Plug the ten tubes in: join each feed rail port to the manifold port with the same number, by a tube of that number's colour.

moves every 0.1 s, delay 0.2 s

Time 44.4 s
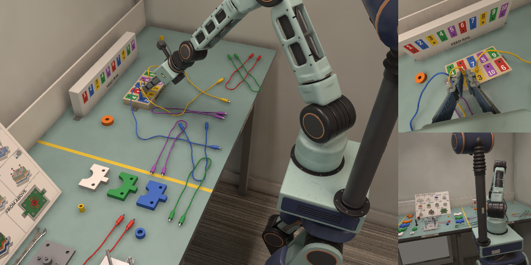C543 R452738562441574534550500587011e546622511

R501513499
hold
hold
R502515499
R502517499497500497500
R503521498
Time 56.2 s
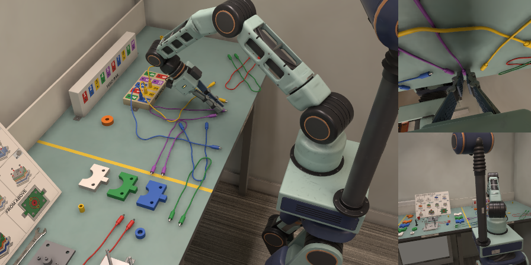C543 R513748547570571490514500599011e522645514

hold
hold
hold
hold
R500499500
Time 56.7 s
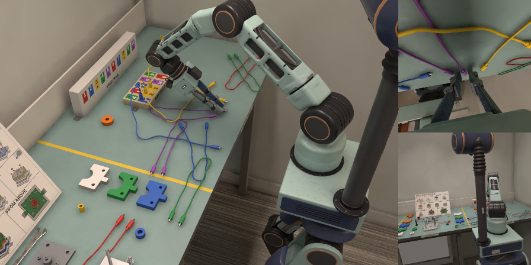C543 R513748547570571490514500599022e522645514

hold
R500501500
R500504500
R500504500
hold
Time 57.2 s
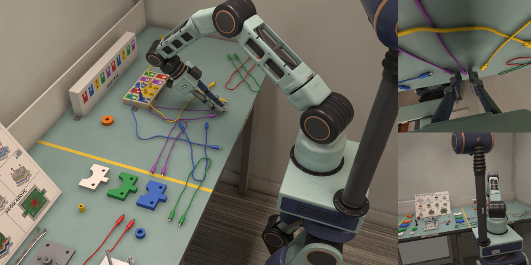C543 R513748547570571490514500599022e522645514

hold
R499502500500495500490
R498501500500491500490
R498501500500494501478
R500501500500498500500
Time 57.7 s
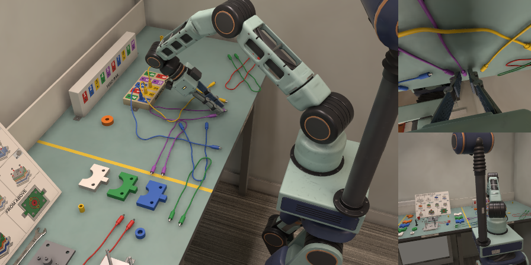C543 R513749547571570495508500600016e521645513

hold
hold
hold
hold
R500494500
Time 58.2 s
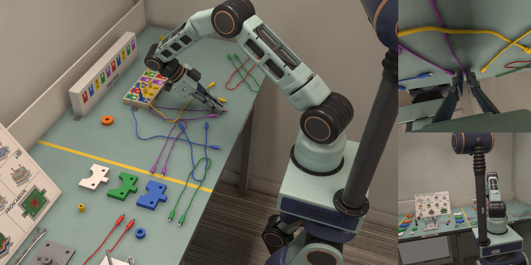C543 R513749547571570496506500600011e521644513

R499486501500500501500
R497473502501500502500
R494462503503501504500
R490453505506502510500
R488448507509503516500
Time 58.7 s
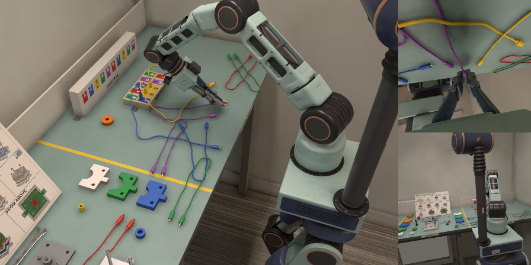C543 R511738548568573497506498600011e525637510

R485447508511505520500
R482450510512506522500
R478454514512506523500
R474459518511506523500
R468470524511506524500
